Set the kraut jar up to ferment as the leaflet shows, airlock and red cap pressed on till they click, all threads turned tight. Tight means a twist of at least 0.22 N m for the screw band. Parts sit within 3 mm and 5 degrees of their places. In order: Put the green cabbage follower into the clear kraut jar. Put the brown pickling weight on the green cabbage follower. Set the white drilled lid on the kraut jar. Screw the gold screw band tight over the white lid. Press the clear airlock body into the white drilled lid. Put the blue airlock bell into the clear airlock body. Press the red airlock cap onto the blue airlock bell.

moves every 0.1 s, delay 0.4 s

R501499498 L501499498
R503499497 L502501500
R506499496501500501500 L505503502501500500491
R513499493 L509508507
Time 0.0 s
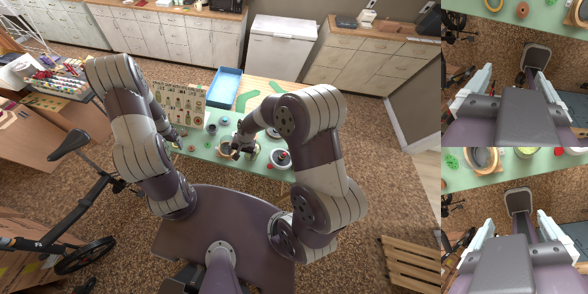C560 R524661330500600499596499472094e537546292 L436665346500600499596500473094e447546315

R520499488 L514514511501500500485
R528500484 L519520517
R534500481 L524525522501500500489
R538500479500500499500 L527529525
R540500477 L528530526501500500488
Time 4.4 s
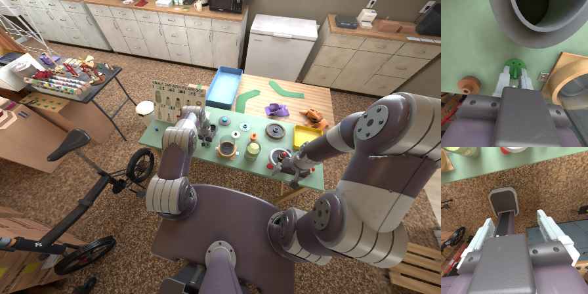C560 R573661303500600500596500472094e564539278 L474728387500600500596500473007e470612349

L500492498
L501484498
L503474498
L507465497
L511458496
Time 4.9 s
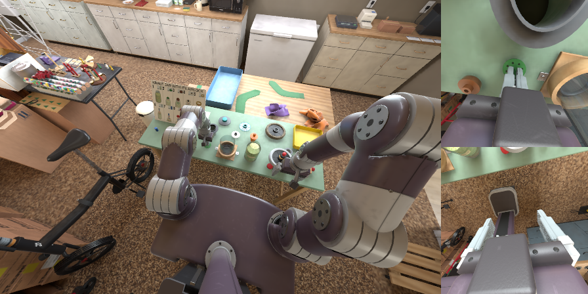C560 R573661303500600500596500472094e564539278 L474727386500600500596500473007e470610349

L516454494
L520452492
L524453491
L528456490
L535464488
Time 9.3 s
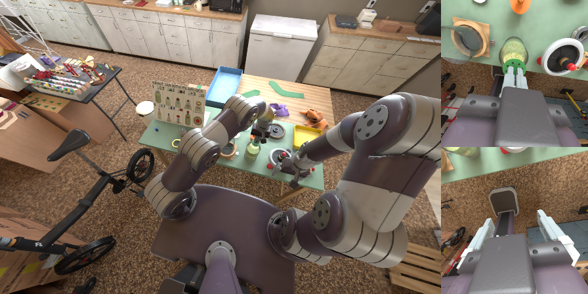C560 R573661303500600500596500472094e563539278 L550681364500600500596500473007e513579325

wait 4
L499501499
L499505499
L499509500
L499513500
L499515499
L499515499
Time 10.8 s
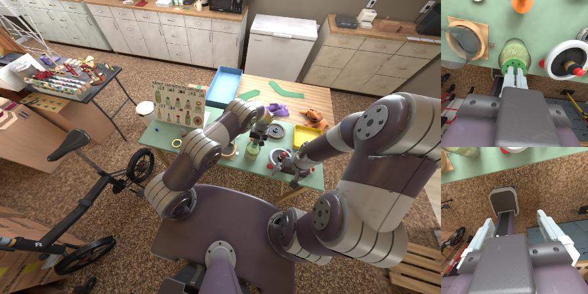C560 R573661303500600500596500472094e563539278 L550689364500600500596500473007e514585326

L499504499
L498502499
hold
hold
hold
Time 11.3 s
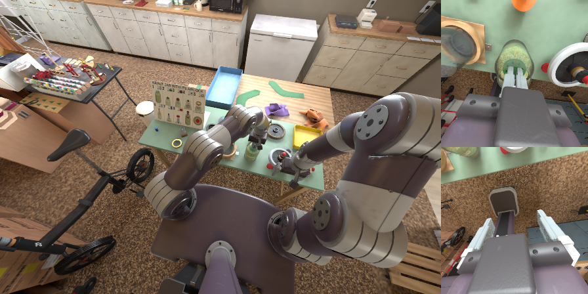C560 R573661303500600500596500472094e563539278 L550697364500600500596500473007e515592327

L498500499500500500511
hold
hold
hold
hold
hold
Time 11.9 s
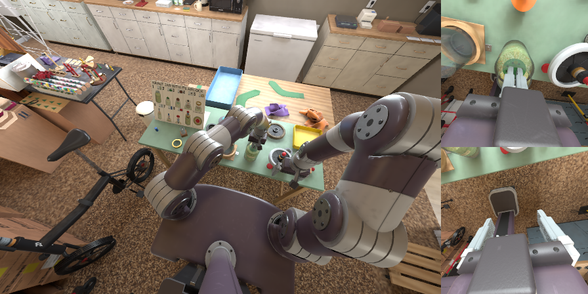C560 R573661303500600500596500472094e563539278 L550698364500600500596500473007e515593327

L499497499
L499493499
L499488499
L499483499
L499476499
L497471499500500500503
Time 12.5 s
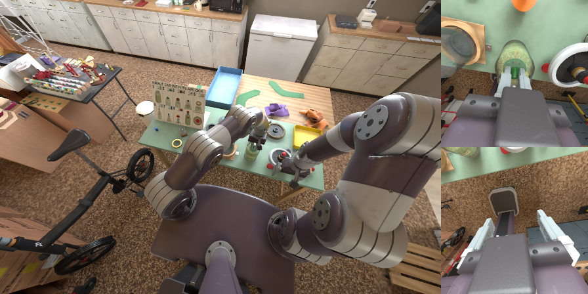C560 R573661303500600500596500472094e563539278 L550697364500600500596500473018e515592327

L487472501
L475478503500500500507
L464490505
L456501506499500500511
L450507507
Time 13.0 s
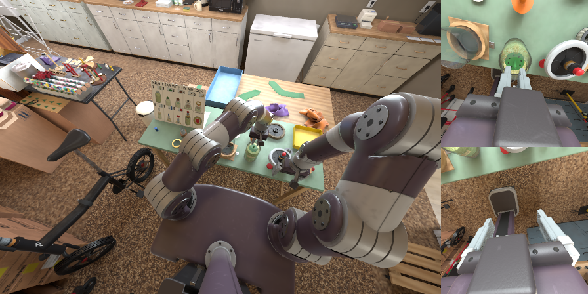C560 R572661303499600500596501472094e563539278 L549686364500600501596500473018e513584326

L447508507500500501506
L447508506
L447508506501500501505
L446508507
L446509507500500501504
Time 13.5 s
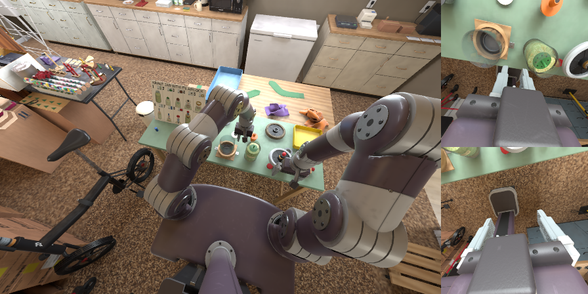C560 R573661303499600500596501472094e563539278 L527684367501600500596499473034e502574329

L447512507
L448514507500500501504
L449518506
L450522506
L451523507501500501500
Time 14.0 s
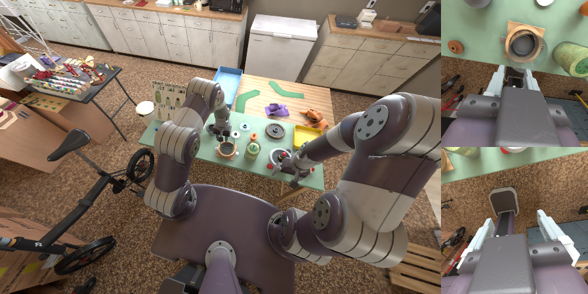C560 R573661303499600500596501472094e564539278 L498689371501600500596499473043e487572335

L451523507
L451523506
L452523506
L456522506
L462521505
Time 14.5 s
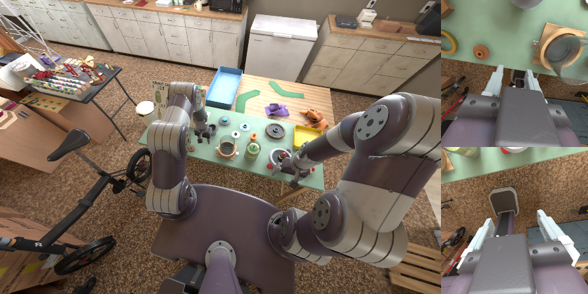C560 R573661303500600500596500472094e564539278 L468702375501600500596499473047e466582343

L473520503
L484519502
L492513501
L496507500
hold
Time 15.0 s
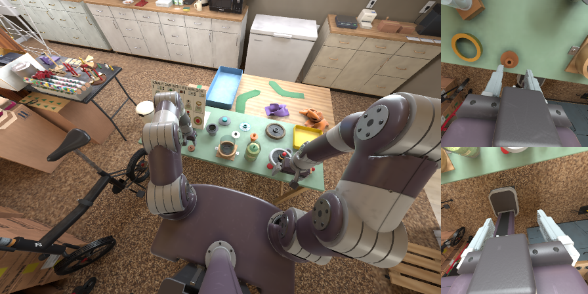C560 R573661303500600500596500472094e564539278 L448713378501600500596499473047e453592346

L500500499
hold
hold
hold
hold
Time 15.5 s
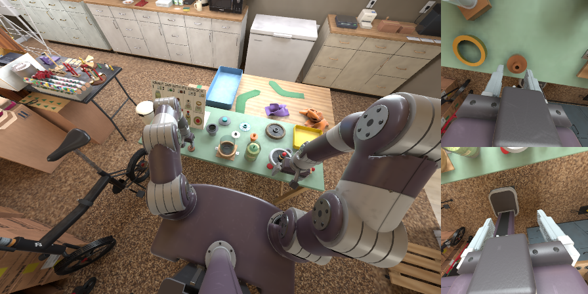C560 R573661303500600500596500472094e564539278 L444719378500600500596500473047e450599347

L502499499
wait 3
L501501499
L502504499
L503509499
L504513499
L503513499
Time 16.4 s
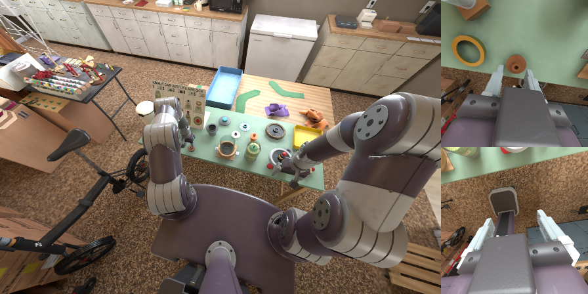C560 R573661303500600500596500472094e564539278 L444719378500600500596500473047e450599347

L502512499
L501508499
L501504498
hold
hold
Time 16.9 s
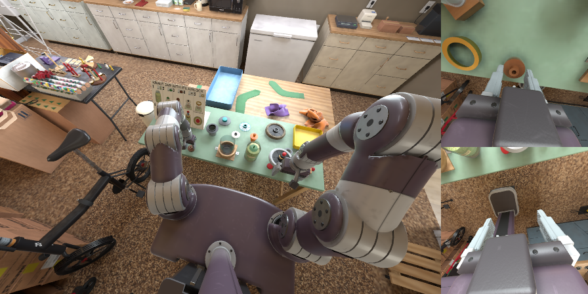C560 R573661303500600500596500472094e564539278 L446724378500600500596500473047e451605347

L500499499500500500460
L500499499500500500460
L500499499500500500460
L500499499500500500479
hold
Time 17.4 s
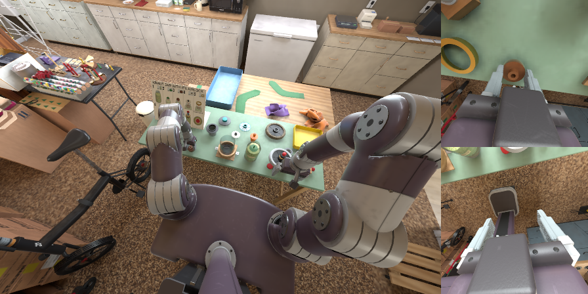C560 R573661303500600500596500472094e564539278 L446727378500600500596500473047e451607347

hold
L500497499
L500493499
L501487499
L501480499
L500472498
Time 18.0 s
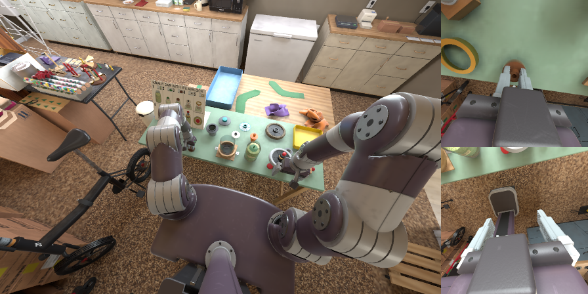C560 R573661303500600500596500472094e564539278 L446727378500600500596500473021e451607347

L500465498
L500461498
L501461499
L501466499
L500473499
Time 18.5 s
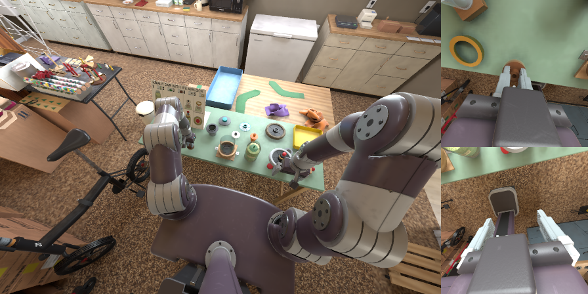C560 R573661303500600500596500472094e564539278 L446717378500600500596500473021e451599347

L500481500
L500488499
L500494499
hold
hold
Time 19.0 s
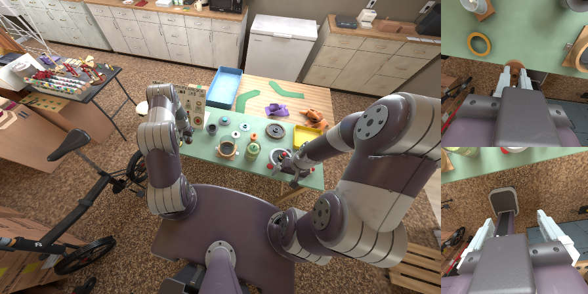C560 R573661303500600500596500472094e564539278 L446699378500600500596500473021e452582343

B500501498
B500504490
B500509480
B500513470
B501517460
B501521451
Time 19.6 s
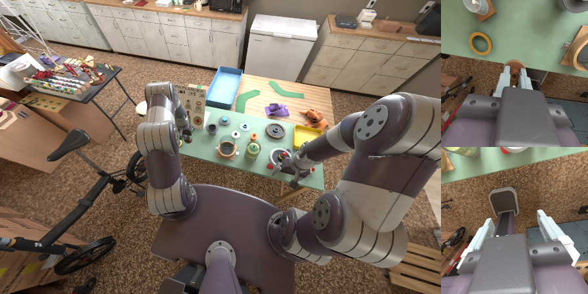C560 R573661303500600500596500472094e564539278 L446697378500600500596500473021e452580342

B501525443
B501528436
B501530431
B502531427
B502533424
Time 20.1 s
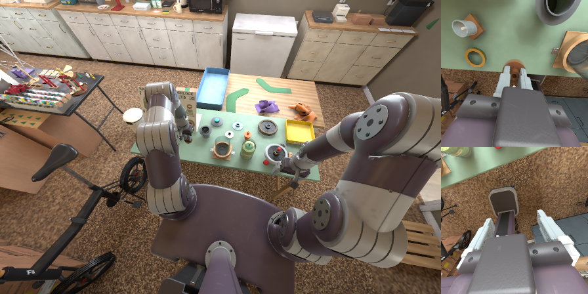C560 R573661303500600500596500472094e564539278 L446697378500600500596500473021e451580343

B502533423
B502533423
B502533424
B502531428
B502529433
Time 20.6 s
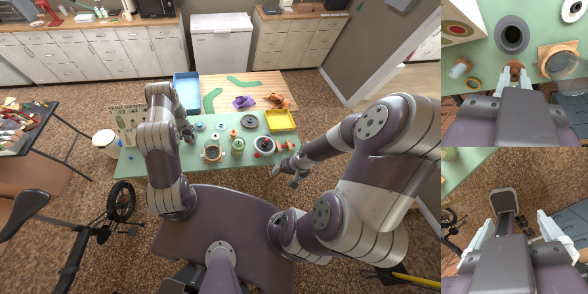C560 R573661303500600500596500472094e564539278 L446697379500600500596500473021e452580343

L501498499 B501526438
B501523445
B501520454
B501516463
B500512473
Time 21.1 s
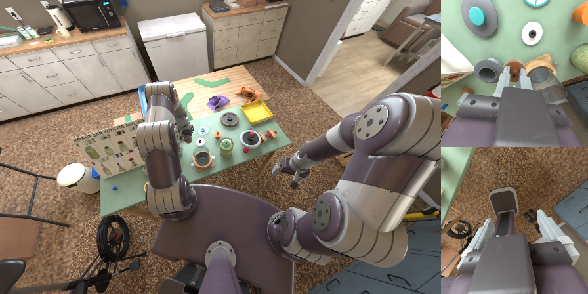C560 R573661303500600500596500472094e564539278 L446697378500600500596500473021e452580343

B500507483
hold
hold
hold
hold
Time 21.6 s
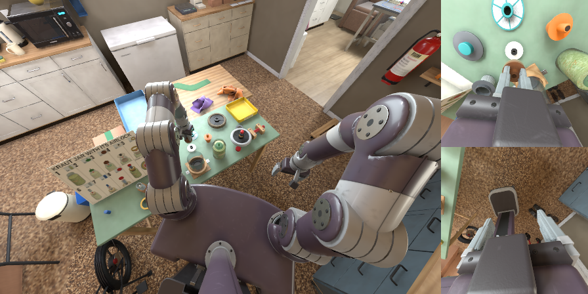C560 R573661303500600500596500472094e564539278 L446697378500600500596500473021e452580342

hold
L503497498
L509494497
L517489495
L524483493
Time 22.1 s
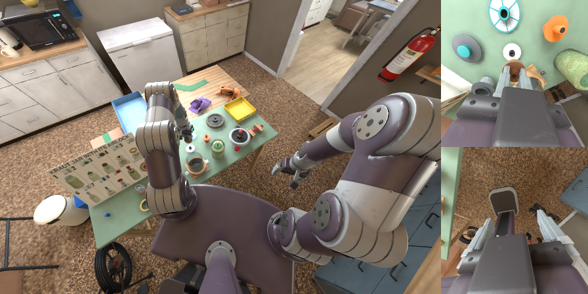C560 R573661303500600500596500472094e564539278 L446697378500600500596500473021e451580342

L533479490
L539476489
L542474489
L544474488
L544476488
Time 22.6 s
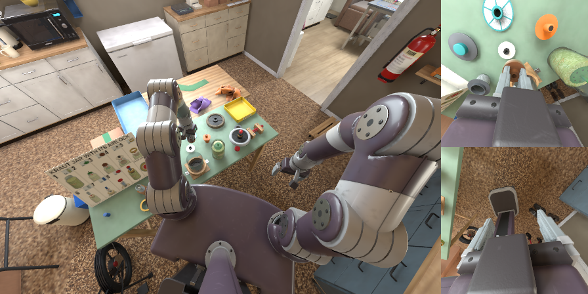C560 R573661303500600500596500472094e564539278 L453693377500600500596500473021e457575341

L543478488
L540484489
L536492490
L527502493
L517509496
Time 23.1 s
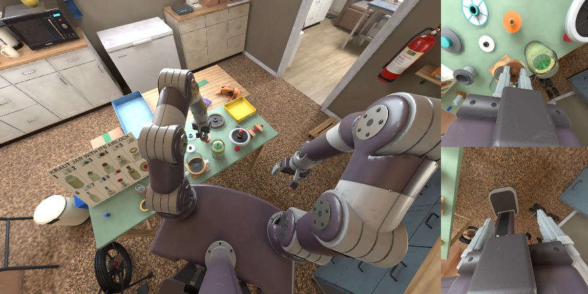C560 R573661303500600500596500472094e564539278 L476680371499600501596501473021e471564334

L509509497
L504505498
L501502499
hold
hold
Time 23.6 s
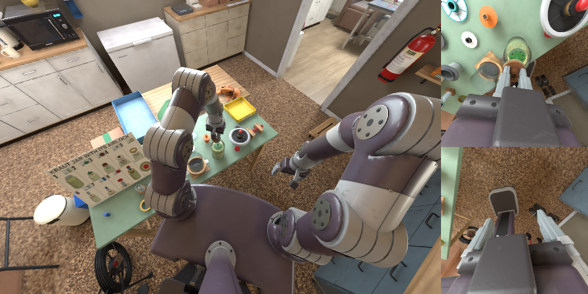C560 R573661303500600500596500472094e563539278 L492678368499600500596501473021e481562331

L500498499
hold
hold
hold
hold
hold
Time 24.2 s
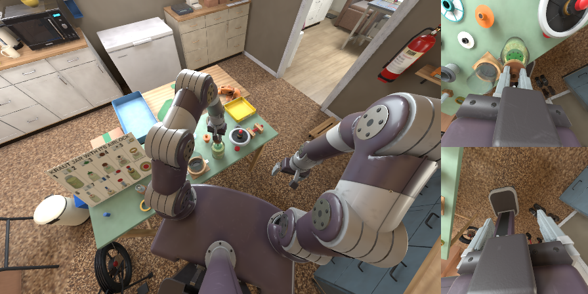C560 R573661303500600500596500472094e564539278 L494680367500600500596500473021e482564331

hold
L499499499
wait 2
L500502499
L500505499
L500509499
L500512499
L500513499
L500514499
L500516500
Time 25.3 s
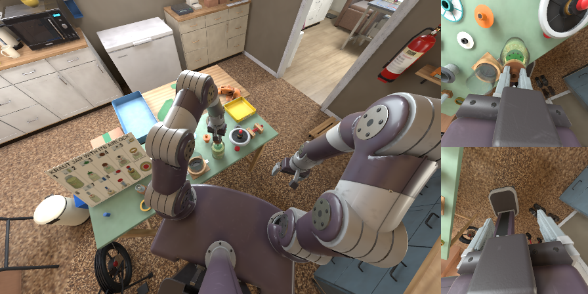C560 R573661303500600500596500472094e564539278 L494682367500600500596500473021e482565331

L499517499
L499516499
L499514499
L500509499
L500504499
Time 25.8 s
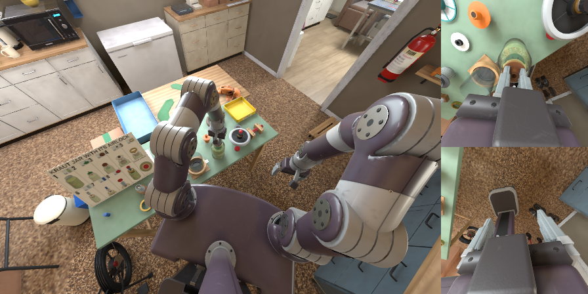C560 R573661303500600500596500472094e564539278 L494691367500600500596500473021e483571335

hold
hold
hold
L499500498
L500499498
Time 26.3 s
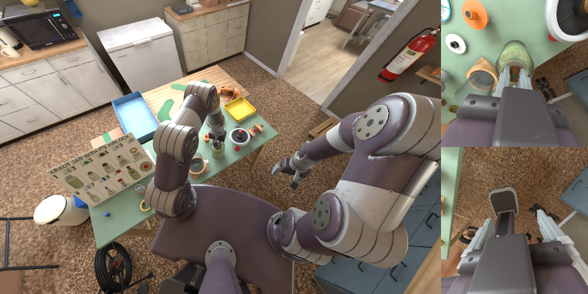C560 R573661303500600500596500472094e564539278 L494696368500600500596500473021e484576337

L500498499
L500498499
L500499499
L500500499
L500501499
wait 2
L500501499500500500510
L500501499500500500505
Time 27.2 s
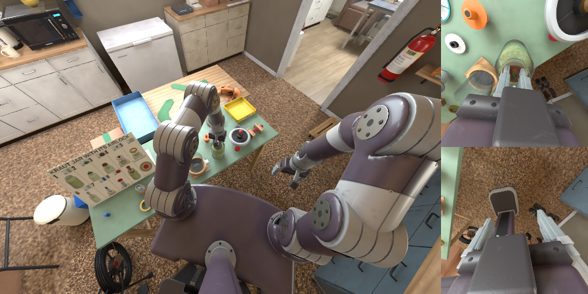C560 R573661303500600500596500472094e564539278 L494696367500600500596500473021e484576337

hold
L499501499
hold
hold
L499498499
L499495499
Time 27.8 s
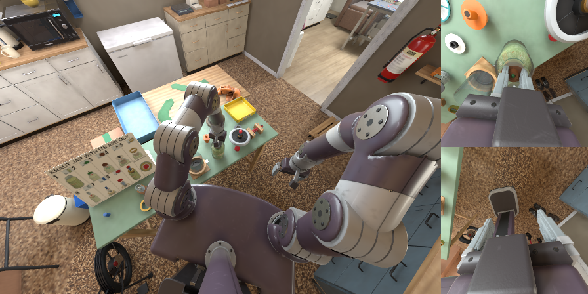C560 R573661303500600500596500472094e564539278 L494696368500600500596500473026e484577337

L499489499
L499482499
L499475499
L496472499500500500505
L484476503500502500500
L472484506499503500506
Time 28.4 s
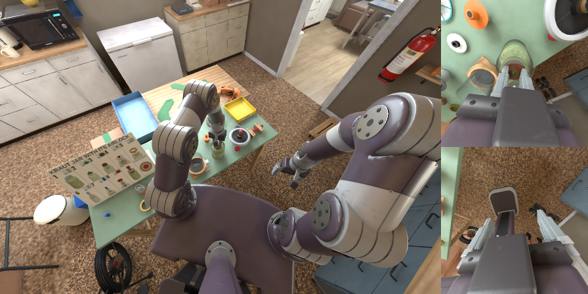C560 R573661303500600500596500472094e564539278 L494693367500600500596500473026e484575336

L462496508499503500500
L457508509500504500505
L457520509500504500500
L460528508500504501505
L462534508501504501500
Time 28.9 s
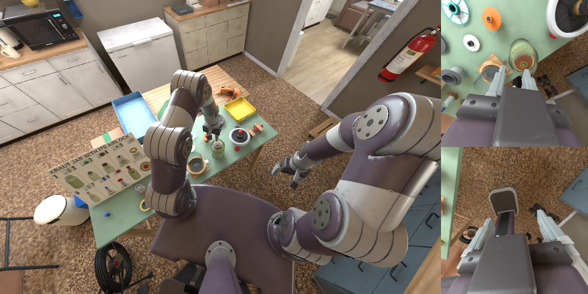C560 R573661303499600500596501472094e563539278 L485682370500600500595500470037e478565333

L463536507501504501500
L464536507501504501500
L465536507501503501500
L468535506501503501500
L472532505501503501500
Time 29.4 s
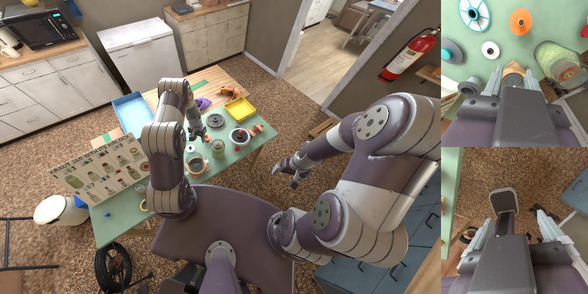C560 R573661303500600500596500472094e564539278 L463696374501600499593499463047e464575340

L481527503
L489522501
L495515501
L498508500501501500500
L499503499
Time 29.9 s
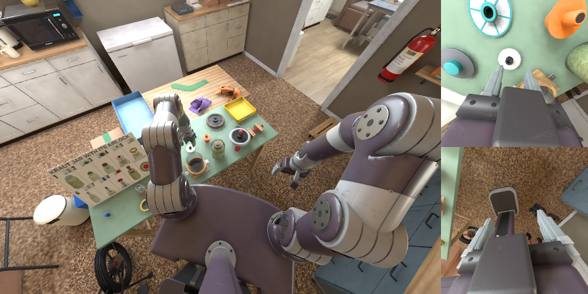C560 R573661303500600500596500472094e564539278 L446715378500600499590499457047e452594346

hold
hold
hold
hold
hold
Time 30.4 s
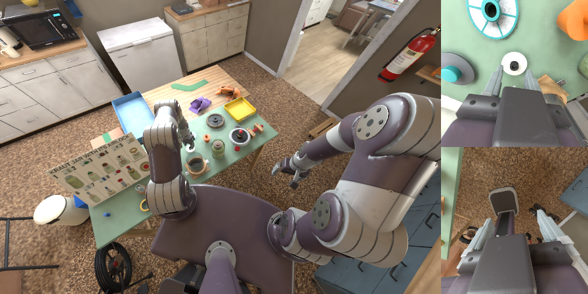C560 R573661303500600500596500472094e564539278 L444721378500600500590500456047e449602347

L502499499
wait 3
L500501499
L500504500
L500509500
L500513500
L501513499
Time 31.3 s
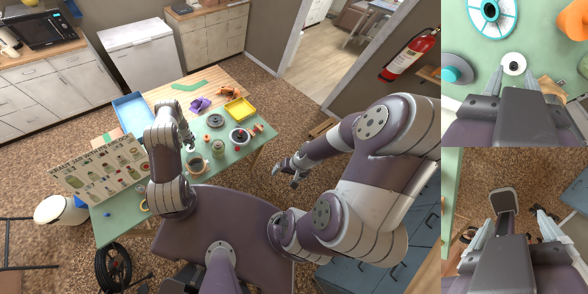C560 R573661303500600500596500472094e564539278 L444721378500600500590500457047e450602347

L501511500
L500507500
L500504499
hold
hold
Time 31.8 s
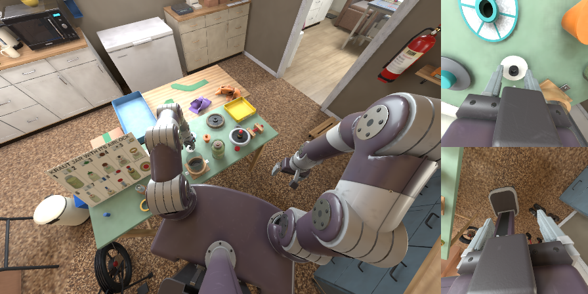C560 R573661303500600500596500472094e564539278 L444727379500600500590499457047e450607347

hold
L500499499500500500460
L500499499500500500460
L500499499500500500460
hold
L500499499500500500467
hold
